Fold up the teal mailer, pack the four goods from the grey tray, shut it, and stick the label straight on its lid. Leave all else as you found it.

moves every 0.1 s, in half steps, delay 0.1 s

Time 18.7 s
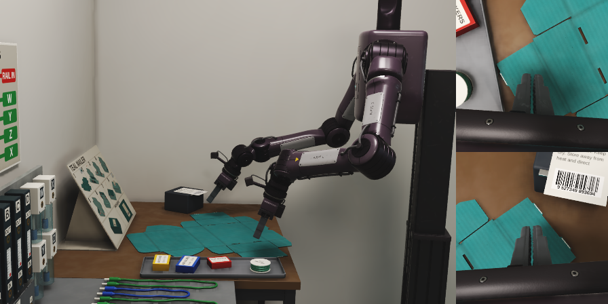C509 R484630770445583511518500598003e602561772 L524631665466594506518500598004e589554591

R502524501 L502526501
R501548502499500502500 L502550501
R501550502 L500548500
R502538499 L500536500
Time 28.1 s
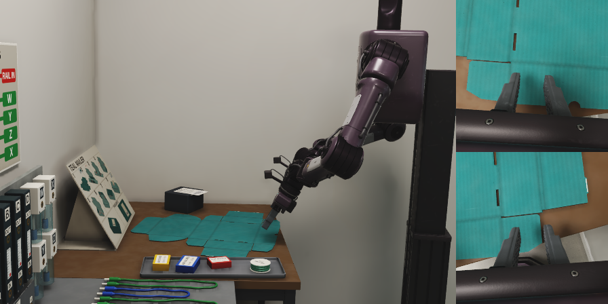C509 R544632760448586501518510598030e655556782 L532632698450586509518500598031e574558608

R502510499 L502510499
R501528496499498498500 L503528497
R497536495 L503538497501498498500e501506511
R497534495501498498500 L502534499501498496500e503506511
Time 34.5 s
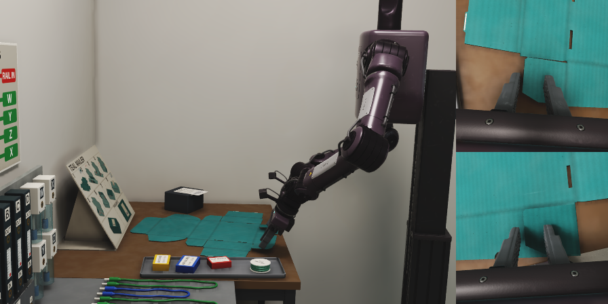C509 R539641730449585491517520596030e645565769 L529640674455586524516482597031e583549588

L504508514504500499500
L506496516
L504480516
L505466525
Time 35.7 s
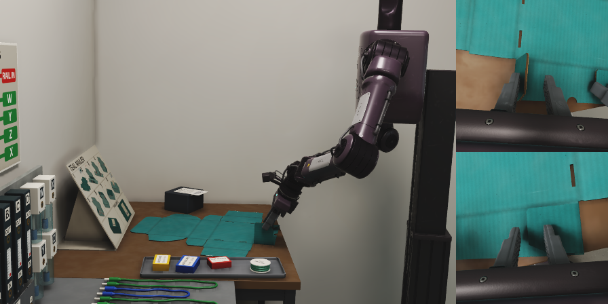C509 R539641730449585491517520596030e645565769 L533632697455586526516480597031e580556600

L507534533
L506536521
L505530510
L503522503
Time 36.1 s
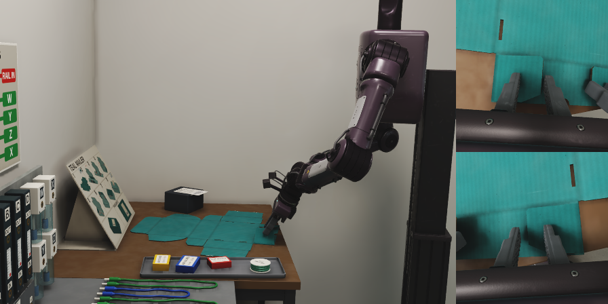C509 R539641730449585491517520596030e645565769 L534639703455586526516480597030e579559607

R502502499 L502516501
R503492497501500498500 L501510498
R501478498504500499500
R501466504508500502500
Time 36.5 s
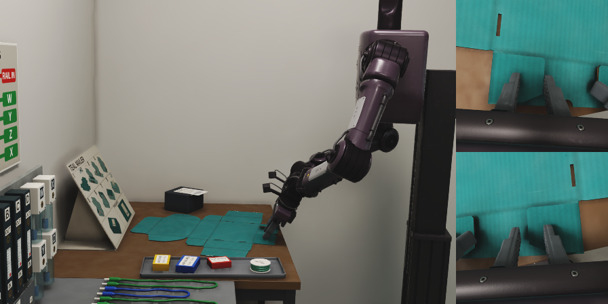C509 R539640730450586492517520597030e646565769 L534641703455586526516480597030e579560608

R504460514510500503500
R506462523511500503500
R505466531513500506500
R505462533514500508500e499484539
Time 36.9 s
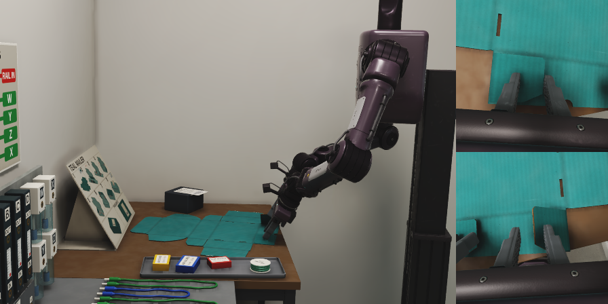C509 R540630735447585500517511598030e647562775 L534641703455586526516479597030e579560608

R502458530512500508500
R487464529511502503500
R472474529510502501500
R461486526506500500500
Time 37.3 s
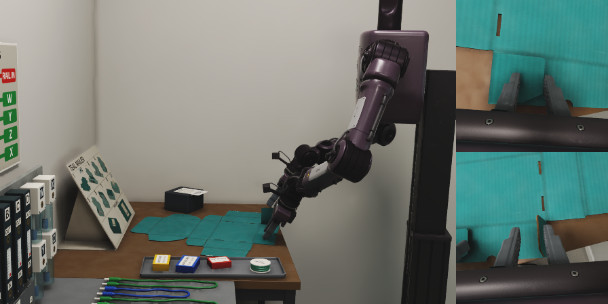C509 R537623742444583507517503599030e645560780 L534641703455586526516480597030e579560608

R455494524503500497500
R455500524
R455502524501500496500 L501496498
R453504524 L500472492495500503500
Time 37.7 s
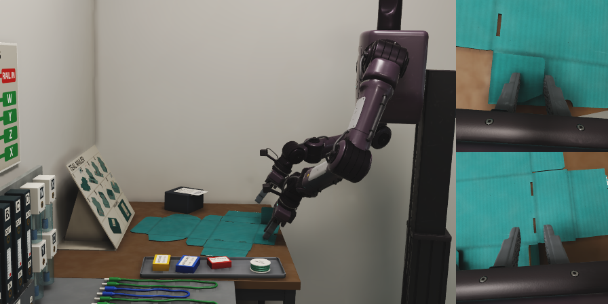C509 R528623747446584509517501599030e641563778 L534641703455586526516480597030e579560608

R453506524499500498500 L499446481490500505500
R455510524497500497500 L496434463486498512500e473474471
R458512523495500496500 L488434448482498518500e459464469
R458512523494500498500 L464444452483498514500e474472475
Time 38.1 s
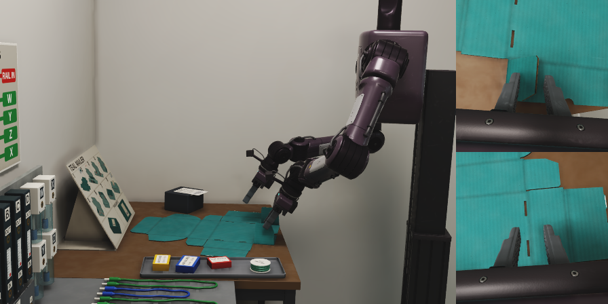C509 R517625753448585507517502599030e634566772 L533630697449584518517489598031e576557603

R460510521496500499500 L446460465488500507500e493488488
R477506514 L462478482493500504500e501496496
L489492495e502500501
R504498499500500500500 Le499502502
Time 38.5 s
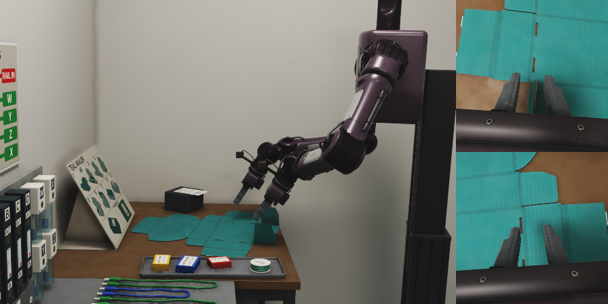C509 R510627757449586505517504598030e626567768 L524622690445583511517498599031e573552599

L504498499
L502498499500500500500
L500500500
hold
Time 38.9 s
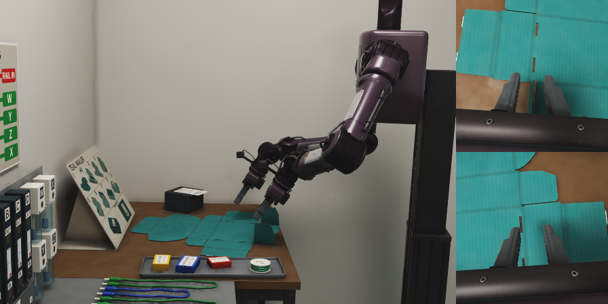C509 R510627756449586505517504598030e626568768 L524622690445583511517498599031e573553599

hold
hold
R504498501
R503496503 L502498501
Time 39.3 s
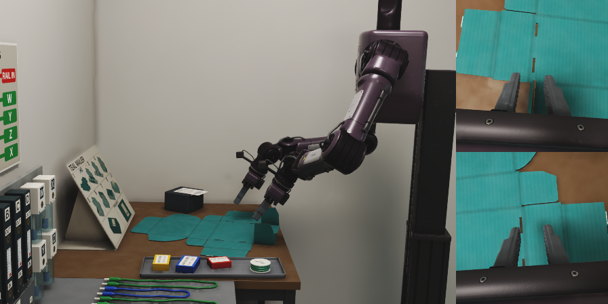C509 R510627757449586505517504598030e627568768 L524622691445583511517498599031e573553600

L502498501
hold
hold
R481506509498500499500 L460502501497500497500
R463512520495500496500 L417506504495500496500
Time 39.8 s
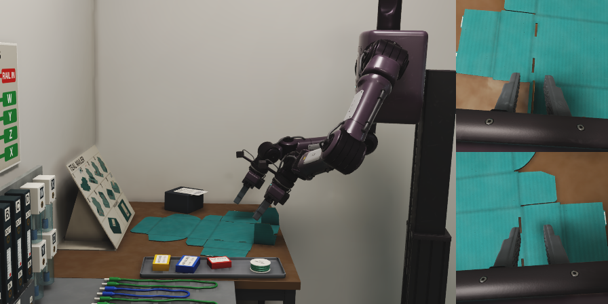C509 R510627757449586505517504598030e625568768 L523622691445583511517498599031e574554601

R455512526495498496500 L406516515496500493500
R453512525497498497500 L410522529498500493500e484524573
R457512525497500497500 L416526535500500494500e468512578
R462510522494500498500 L416524537500500494500
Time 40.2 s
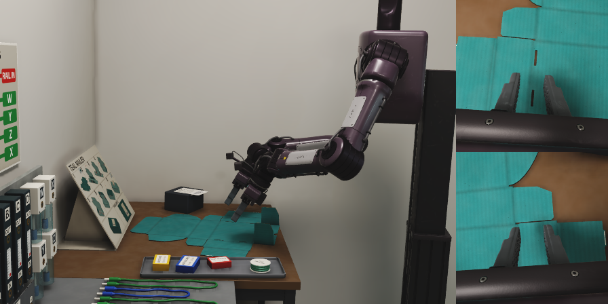C509 R499630763452588502516507598030e613567766 L502627696449586508517500599031e572559616

R467508519496500499500 L420522538500500494500
R473506515496500499500 L424520538500500494500
R479504513 L437516529499500496500
R484502510 L454512520499500498500
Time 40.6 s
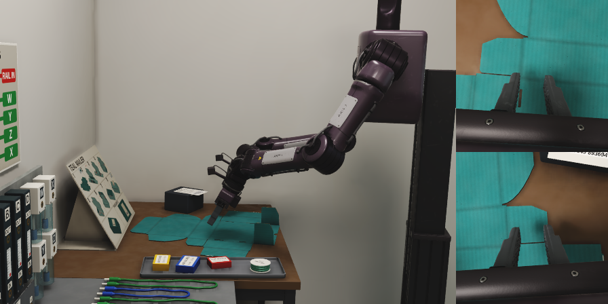C509 R491633767453588498516510598030e605565765 L484632704454589508516500599031e563557634

R493500504501500498500 L476504510
hold
hold
hold
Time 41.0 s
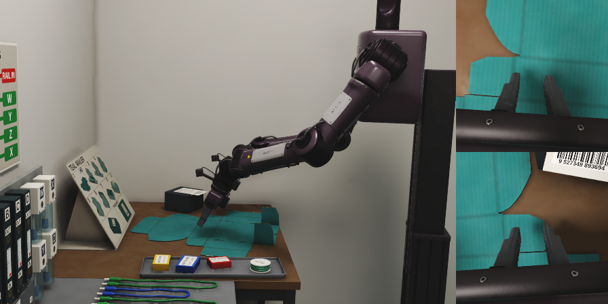C509 R489633768454589498516510598030e603564765 L479634707455589507516500599031e561556638

hold
hold
L501498498
L499498496
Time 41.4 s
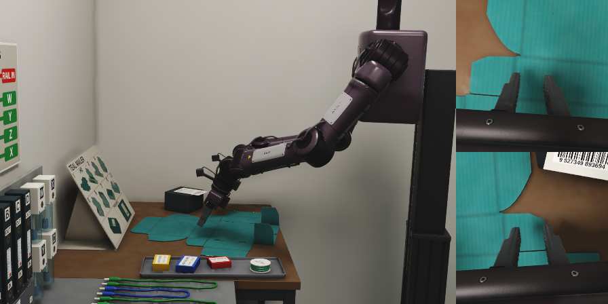C509 R490633768454589499516510598030e603564765 L479633706455589507516500599031e561556638

R502498499 L501498496
hold
hold
R501516502 L502514501501502498500
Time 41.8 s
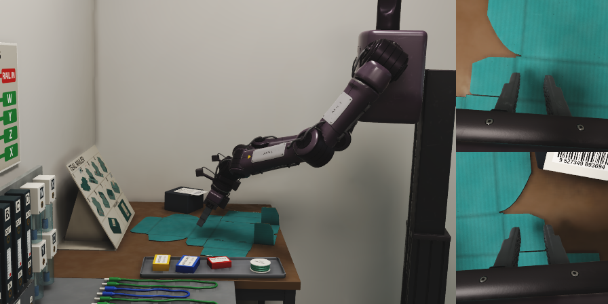C509 R490633768454589499516510598030e603564765 L479633706455589507516500599031e561556638

R501532504501500498500 L501530504
R501532502499500498500 L500532506501500498500
R502524501 L503526505
R504518501 L504520501498500499500
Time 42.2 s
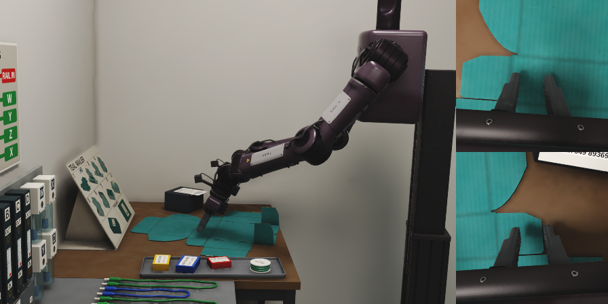C509 R489640769455589498517511598030e600563765 L479640708456590508517500599031e561555643

R502514499 L502514499
R501512496502500499500 L502512499
R502512494 L503512497
R499506489 L502506499
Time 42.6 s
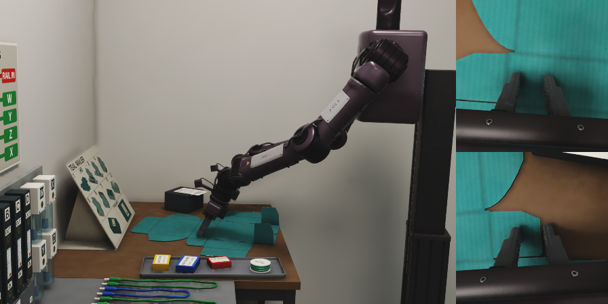C509 R489644769455589499517510598030e598562765 L479643708456590507517500599030e560554646

R500502485 L503506497501500498500
R499498483
R499492483
R499478483
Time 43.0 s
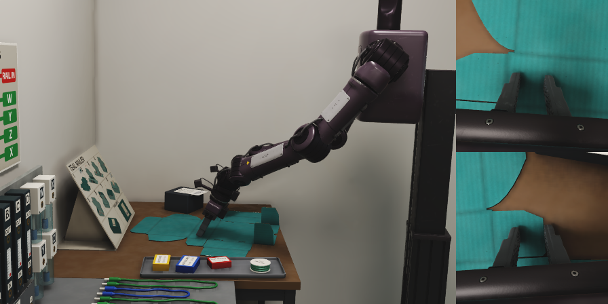C509 R489643768455590500517509598031e598562764 L479643708457590507517500599029e560554646

R501466484496500501500
R499462481493500502500
R499468483491498502500
R502494499489498501500
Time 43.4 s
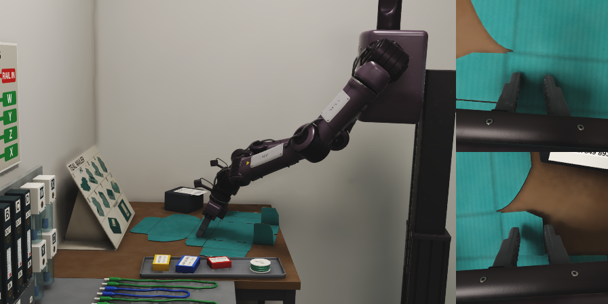C509 R489637766455589498517511598031e600563764 L478643708456590507517500599030e560554646

R504522516489500503500
R505528518491500502500
R503520509494500500500
R501514496496500501500
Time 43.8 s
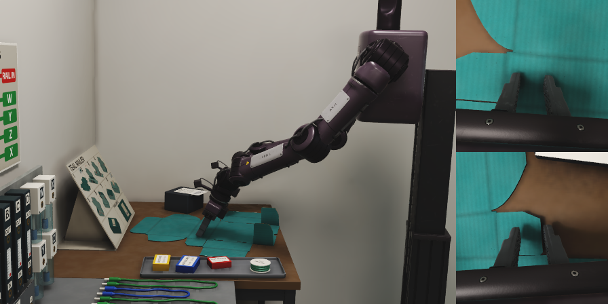C509 R489641769454588491517518597030e599563764 L478643708456590507517500599030e560554646

R500506487496500501500
R501492484
R499478483
R497468474
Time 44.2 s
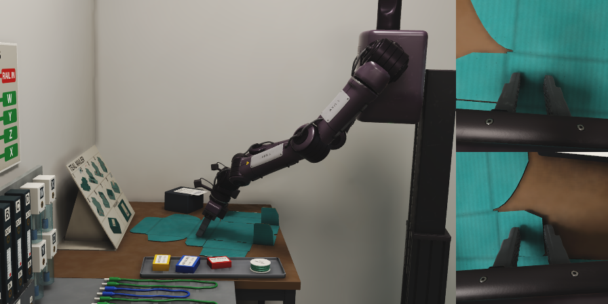C509 R489640767454588490517520596031e599563764 L478643708456590507517500599030e560554646

R496462463
R494462450
R493466441
R493474441
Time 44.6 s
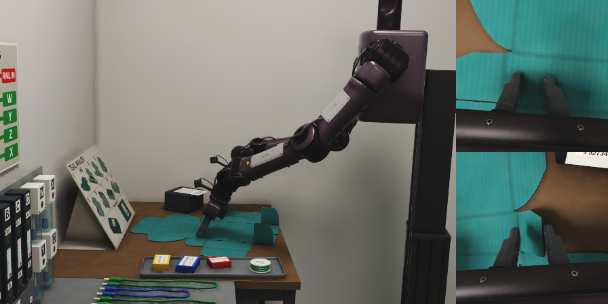C509 R488632759454588489517520596030e600564761 L478643708456590507517500599030e560554646

R491484441
R491500441
R492512443
R495526453
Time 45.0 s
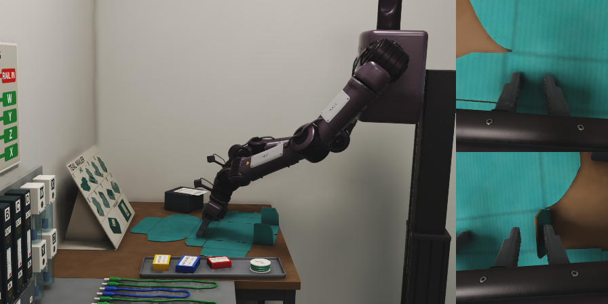C509 R486631747454588489517521596030e599564757 L478643708456590507517500599030e560554646

R496534465
R498534479
R500530487
R502524494
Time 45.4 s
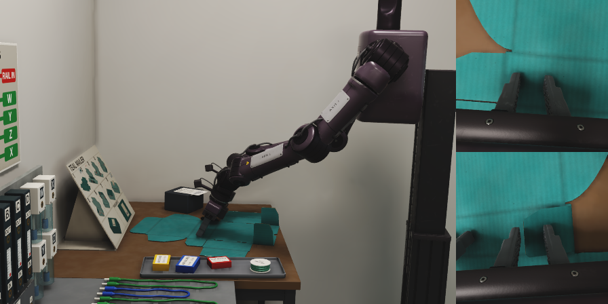C509 R484638741454588489517521596029e596563754 L478643708457590507517500599030e560554646

R502516499
hold
hold
R502502501500500500500 L502488488
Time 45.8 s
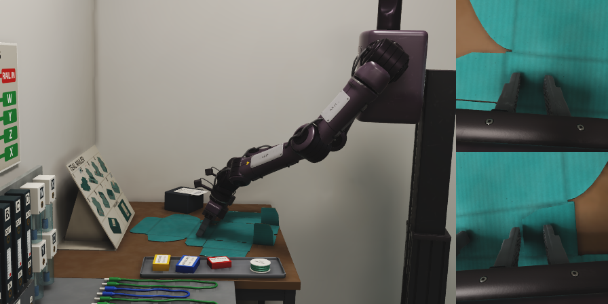C509 R484641740454588489517521596029e595563754 L478643708456590507517500599030e560554646

L498470472502500499500
L491470447506500500500
L490486424509500498500e504504432
L489494417511500497500
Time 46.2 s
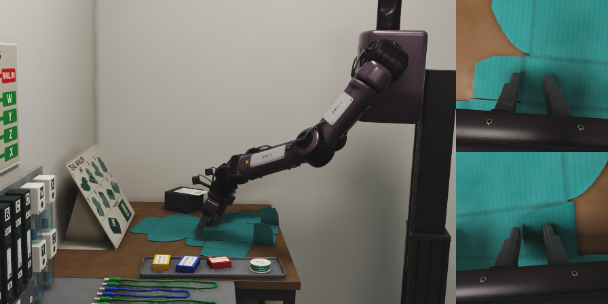C509 R484641740454588489517521596029e595563754 L477639699457590510517497599031e561556638

L489496426511500499500
L493506446506502500500
L496514465504502499500
L499516483
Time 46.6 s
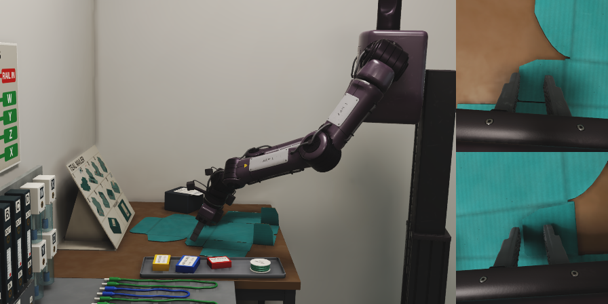C509 R484641740454588489517520596030e595563754 L475639685458589516518490598031e563556625

L502514494
L503514503
L503512505
L503506511
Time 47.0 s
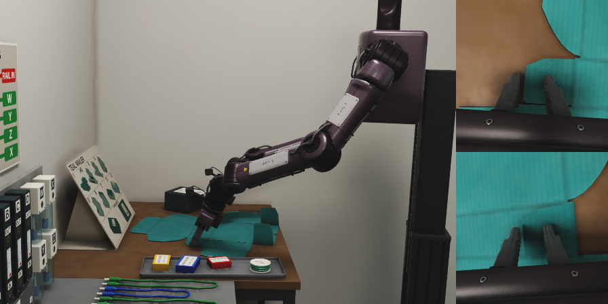C509 R484641740454588489517521596029e595563754 L475643684458589517517490598031e563557626

L504502516
L504498516500500500500
L504490514
L503476511
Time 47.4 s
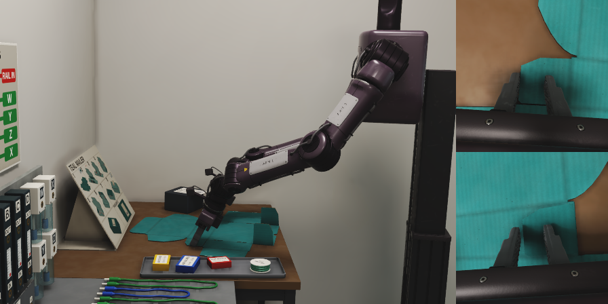C509 R484641740454588489517520596030e595563754 L475643685458589516517491598031e563557628

L505466512
L504462514506500500500
L505468512511500499500
L502494499511500499500
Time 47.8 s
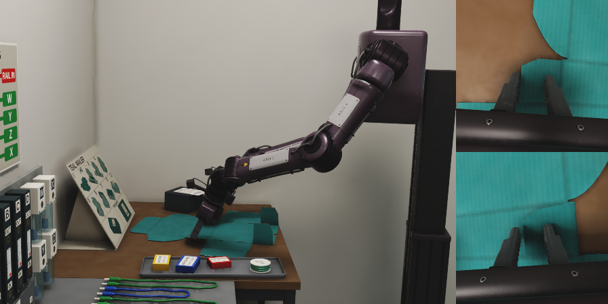C509 R484641741454588490517520596030e595563754 L475637687458589518517488598031e564557625

L499520481511502499500
L500526479509500498500
L500522487
L503516503504500499500
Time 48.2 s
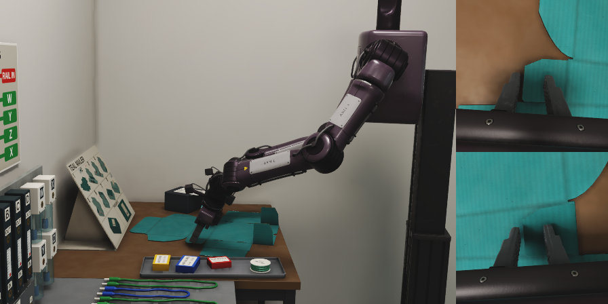C509 R484641740453588490517520596030e595563754 L475641684459588524516481597031e565557624

L504508514504500499500
L504492516
L504478516
L506466523
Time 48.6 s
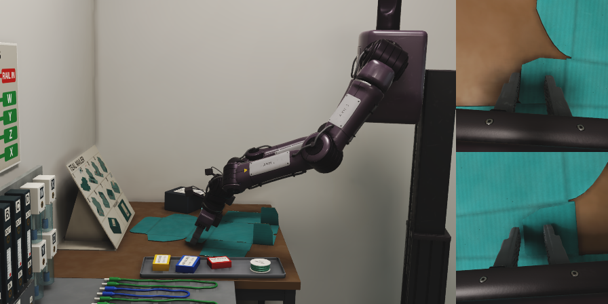C509 R484641741454588490517520596030e595563754 L475640686460588525516480597032e565557625

L509460532502502501500
L511458545e491496510
L511464553
L510472557
